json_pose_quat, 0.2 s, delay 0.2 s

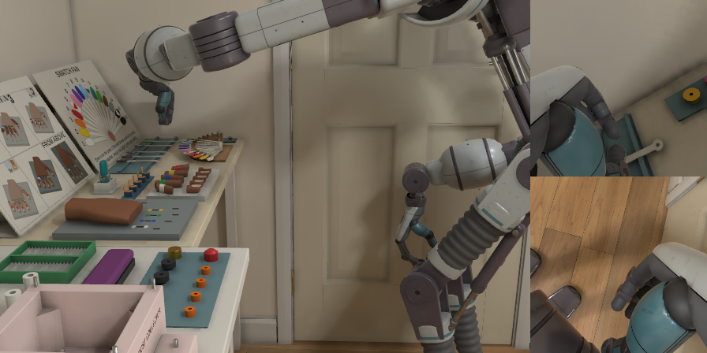R 167 -155 446, -62 -13 -77, 75 17 -63, 37, tips 21 29 153, 30 87 155, 6 87 154. L 916 170 847, 1 -3 -100, -54 84 -3, 0, tips 24 -43 134, 27 -73 135, 9 -54 93. Base. Camera -383 1488 1204, 55 -79 -28, -82 -57 -2
{"right": {"position": [0.167, -0.155, 0.446], "rotation": [0.215, -0.589, -0.735, 0.259], "gripper": 0.037, "thumb": [0.021, 0.029, 0.153], "index": [0.030, 0.087, 0.155], "middle": [0.006, 0.087, 0.154]}, "left": {"position": [0.916, 0.170, 0.847], "rotation": [0.001, -0.281, 0.960, -0.018], "gripper": 0.000, "thumb": [0.024, -0.043, 0.134], "index": [0.027, -0.073, 0.135], "middle": [0.009, -0.054, 0.093]}, "base": [0.000, 0.000, 0.000]}

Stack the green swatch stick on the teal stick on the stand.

{"right": {"position": [0.166, -0.155, 0.446], "thumb": [0.022, 0.029, 0.153], "index": [0.030, 0.087, 0.154]}, "left": {"position": [0.930, 0.169, 0.810], "rotation": [0.006, -0.287, 0.958, -0.017]}}
